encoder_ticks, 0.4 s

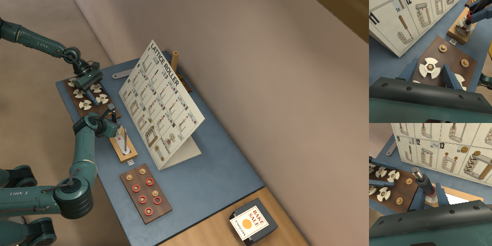R joints 99 29 -113 102 -130 42 67, 569 -32 79, 61 35 -71, 50 -87 0, 27. L joints 85 44 -104 81 -56 37 -51, 585 143 31, 29 -65 -71, -91 -41 0, 63. Torso joints 318. Base. Camera 310 -730 1131, 39 45 -81, 85 -50 13
3169,2382,761,3207,568,2521,2809,27,3016,2554,870,2967,1414,2467,1468,63,318,0,0,2048

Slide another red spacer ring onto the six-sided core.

3146,2380,756,3200,536,2514,2825,0,3015,2554,870,2966,1414,2467,1467,62,318,0,0,2048
